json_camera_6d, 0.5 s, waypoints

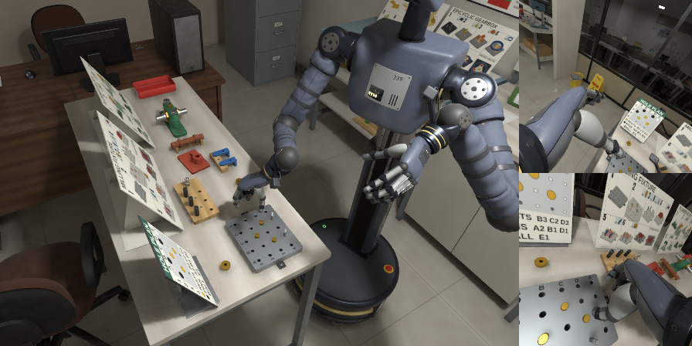R -36 110 1202, -7 83 55, -98 -17 13, 39, tips 15 9 125, 15 84 126, 6 44 74, -10 40 66, -22 39 59. L 244 0 833, -83 31 46, 16 -66 74, 96, tips 15 12 123, 21 -106 124, 4 -106 125, -13 -107 122, -28 -104 102. Camera 995, 3 -73 -68
{"right": {"position": [-0.036, 0.110, 1.202], "rotation": [-0.202, 0.529, -0.824, -0.977, -0.167, 0.133], "gripper": 0.039, "thumb": [0.015, 0.009, 0.125], "index": [0.015, 0.084, 0.126], "middle": [0.006, 0.044, 0.074], "ring": [-0.010, 0.040, 0.066], "little": [-0.022, 0.039, 0.059]}, "left": {"position": [0.244, 0.000, 0.833], "rotation": [-0.528, -0.689, -0.497, 0.162, -0.656, 0.737], "gripper": 0.096, "thumb": [0.015, 0.012, 0.123], "index": [0.021, -0.106, 0.124], "middle": [0.004, -0.106, 0.125], "ring": [-0.013, -0.107, 0.122], "little": [-0.028, -0.104, 0.102]}}

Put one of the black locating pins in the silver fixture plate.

{"right": {"position": [-0.117, 0.082, 1.199], "rotation": [-0.468, 0.091, -0.879, -0.823, -0.407, 0.396], "gripper": 0.019, "thumb": [0.015, 0.022, 0.125], "index": [0.015, 0.068, 0.126], "middle": [0.006, 0.043, 0.074], "ring": [-0.010, 0.040, 0.066], "little": [-0.021, 0.039, 0.059]}, "left": {"position": [0.245, 0.000, 0.833], "rotation": [-0.528, -0.688, -0.497, 0.162, -0.656, 0.737], "gripper": 0.096, "thumb": [0.015, 0.012, 0.123], "index": [0.021, -0.106, 0.124], "middle": [0.004, -0.106, 0.125], "ring": [-0.013, -0.107, 0.122], "little": [-0.028, -0.104, 0.102]}}
